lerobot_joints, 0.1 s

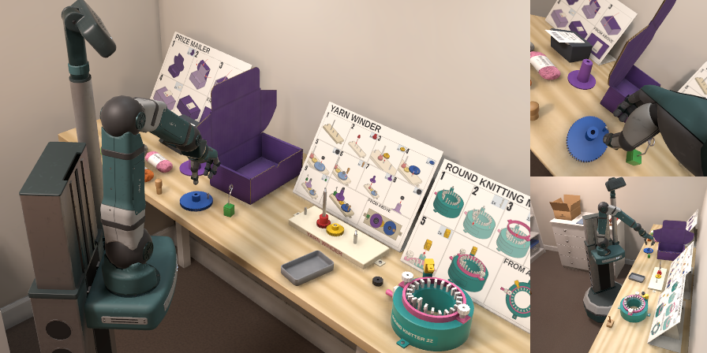R joints -71 -1 131 11 18, 186 433 100, -16 12 -98, 56 83 1, 36, tips 15 21 125, 21 72 125, 4 72 125. Torso joints 478. Base. Camera 466 -1539 1313, -4 85 -52, 100 5 0
{"j1.pos": -70.6, "j2.pos": -1.1, "j3.pos": 131.4, "j4.pos": 10.8, "j5.pos": 18.4, "grip.pos": 38, "thumb_x.pos": 14.8, "thumb_y.pos": 21.2, "thumb_z.pos": 124.6, "index_x.pos": 20.6, "index_y.pos": 72.4, "index_z.pos": 125.1, "middle_x.pos": 3.7, "middle_y.pos": 72.3, "middle_z.pos": 125.2, "t1.pos": 478.2, "forward.pos": 0.0, "left.pos": 0.0, "turn_left.pos": 0.0}

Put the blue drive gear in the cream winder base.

{"j1.pos": -72.0, "j2.pos": 0.8, "j3.pos": 131.7, "j4.pos": 8.9, "j5.pos": 19.4, "grip.pos": 38, "thumb_x.pos": 15.0, "thumb_y.pos": 21.0, "thumb_z.pos": 124.6, "index_x.pos": 20.6, "index_y.pos": 72.8, "index_z.pos": 125.4, "middle_x.pos": 3.7, "middle_y.pos": 72.3, "middle_z.pos": 125.2, "t1.pos": 478.2, "forward.pos": 0.0, "left.pos": 0.0, "turn_left.pos": 0.0}
